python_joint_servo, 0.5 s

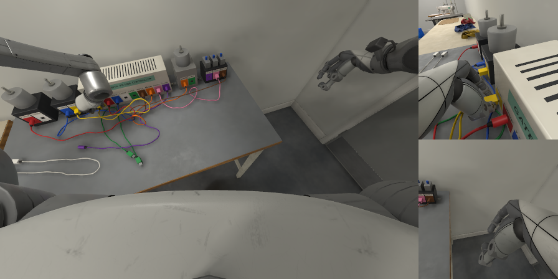R joints 107 107 -116 116 -95 35 -124, 529 -392 1049, 9 33 -94, 96 -26 0, 13, tips 16 30 122, 18 71 123, 7 47 80, -11 44 71. L joints 91 72 -123 95 -119 72 -5, 579 538 868, 44 17 -88, 37 -93 0, 3, tips 16 -36 133, 17 -63 136, 7 -49 68, -11 -47 60. Torso joints 711. Base. Head 0 62. Camera 116 -2 1390, 47 0 -88, 0 -100 0
right.servo_j([1.873, 1.868, -2.029, 2.026, -1.650, 0.610, -2.172])
right.gripper.move(0.013)
right.move_thumb(0.016, 0.030, 0.122)
right.move_index(0.018, 0.071, 0.123)
right.move_middle(0.007, 0.047, 0.080)
right.move_ring(-0.011, 0.044, 0.071)
left.servo_j([1.581, 1.250, -2.155, 1.653, -2.084, 1.258, -0.087])
left.gripper.move(0.003)
left.move_thumb(0.016, -0.036, 0.133)
left.move_index(0.017, -0.063, 0.136)
left.move_middle(0.007, -0.049, 0.068)
left.move_ring(-0.011, -0.047, 0.060)
torso.move(0.711)
base.move(0.000, 0.000, 0.000)
head.move(-0.001, 1.081)

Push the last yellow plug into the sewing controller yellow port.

right.servo_j([1.872, 1.859, -2.030, 2.022, -1.652, 0.610, -2.167])
right.move_index(0.017, 0.071, 0.123)
left.servo_j([1.562, 1.232, -2.147, 1.603, -2.082, 1.236, -0.104])
left.gripper.move(0.000)
left.move_thumb(0.022, -0.080, 0.109)
left.move_index(0.027, -0.017, 0.107)
left.move_middle(0.007, -0.048, 0.067)
left.move_ring(-0.011, -0.047, 0.061)
base.move(0.000, 0.000, -0.001)
